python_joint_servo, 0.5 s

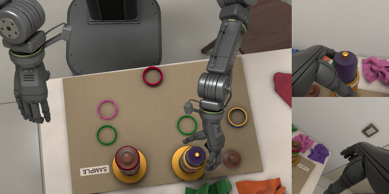R joints 132 28 -115 96 -88 67 -113, 563 -80 468, 0 0 -100, 100 0 0, 81, tips 13 -10 103, 18 89 104, 3 90 105, -11 90 102, -24 88 86. L joints 31 39 -29 88 26 -49 76, 658 271 184, 41 -48 -78, -81 -59 -7, 81, tips 13 7 104, 20 -88 105, 6 -88 105, -9 -34 54, -18 -33 48. Torso joints 798. Camera 802 122 1370, -25 1 -97, 2 100 1
right.servo_j([2.302, 0.484, -2.007, 1.681, -1.537, 1.170, -1.968])
right.gripper.move(0.081)
right.move_thumb(0.013, -0.010, 0.103)
right.move_index(0.018, 0.089, 0.104)
right.move_middle(0.003, 0.090, 0.105)
right.move_ring(-0.011, 0.090, 0.102)
right.move_little(-0.024, 0.088, 0.086)
left.servo_j([0.548, 0.676, -0.509, 1.533, 0.453, -0.848, 1.322])
left.gripper.move(0.081)
left.move_thumb(0.013, 0.007, 0.104)
left.move_index(0.020, -0.088, 0.105)
left.move_middle(0.006, -0.088, 0.105)
left.move_ring(-0.009, -0.034, 0.054)
left.move_little(-0.018, -0.033, 0.048)
torso.move(0.798)

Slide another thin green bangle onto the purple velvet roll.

right.servo_j([2.300, 0.484, -2.008, 1.681, -1.539, 1.168, -1.967])
left.servo_j([0.370, 0.845, -0.473, 1.634, 0.553, -0.710, 1.309])
left.move_thumb(0.013, 0.008, 0.104)
left.move_index(0.020, -0.087, 0.105)
left.move_middle(0.005, -0.088, 0.105)
left.move_ring(-0.009, -0.034, 0.056)
left.move_little(-0.018, -0.033, 0.050)
